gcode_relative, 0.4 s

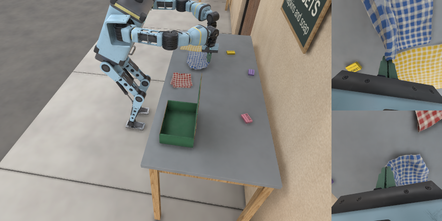R 649 -154 100, 4 1 -100, -100 2 -4, 2. L 656 90 99, 4 -1 -100, -86 51 -3, 2. Base. Camera 554 -1558 973, -11 69 -71, 99 15 0

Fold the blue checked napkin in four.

T1 G91 G1 X24.6 Y-0.8 Z-17.7 A0.0 B-1.4 C-0.3 S3.2
T2 G91 G1 X23.3 Y0.1 Z-17.2 A0.4 B-1.1 C0.0 S1.0
